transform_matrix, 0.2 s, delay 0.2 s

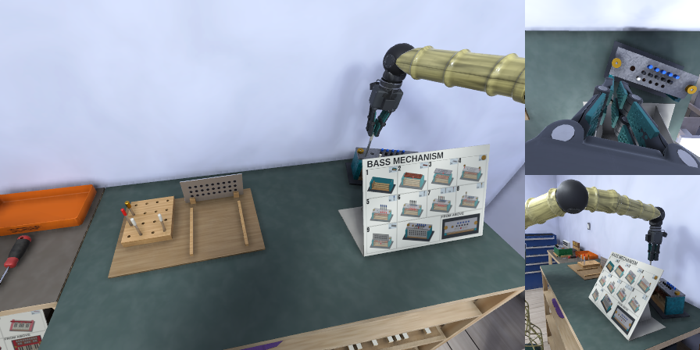R 869 -467 241, 2 4 -100, -19 -98 -4, 9. Base. Head -5 41. Camera 134 -9 694, 75 -7 -65, -9 -100 0
matrix: 0.981 -0.192 0.018 0.869 -0.193 -0.981 0.036 -0.467 0.010 -0.039 -0.999 0.241; gripper: 0.009
base: 0.000 0.000 0.000
head: -0.091 0.712

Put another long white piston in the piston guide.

matrix: 0.975 -0.220 0.024 0.881 -0.221 -0.975 0.034 -0.548 0.016 -0.038 -0.999 0.246; gripper: 0.008
